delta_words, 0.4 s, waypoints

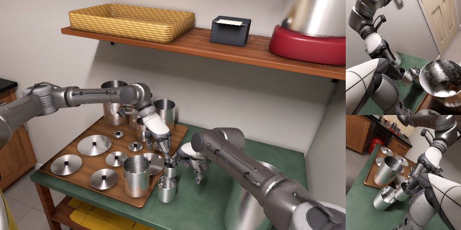R 72 603 607, -3 100 5, -71 -6 70, 58, tips 10 1 134, 16 103 135, 7 47 80, -11 43 71. L -27 603 701, 5 100 -4, -72 7 69, 59, tips 10 0 134, 16 -103 135, 7 -47 80, -11 -44 71. Base. Camera 733, 3 52 85, 100 -5 0

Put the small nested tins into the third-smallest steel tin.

R left 19 near 45 cw 8 tipleft 1 close 15t500499500i500492501m500500500r500500501 L left 3 near 27 cw 9 close 15t500500500i500508501m500500500r500500500 B500500500
